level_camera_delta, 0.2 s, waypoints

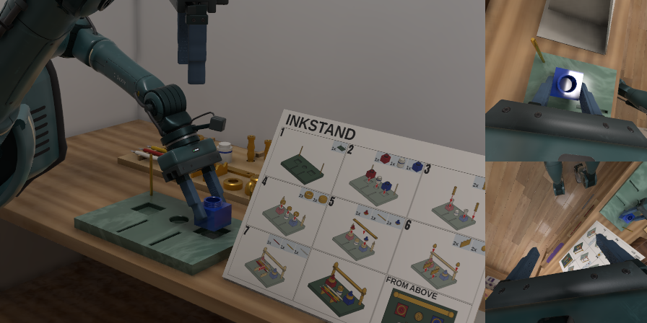R -60 212 1020, 0 100 0, -17 0 98, 110. L -42 545 1358, 42 84 -33, -63 0 -78, 48. Base. Camera 613, 1 32 95, 100 -3 0

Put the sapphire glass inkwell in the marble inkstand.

R500500500 L499506501500500500490 B500500500
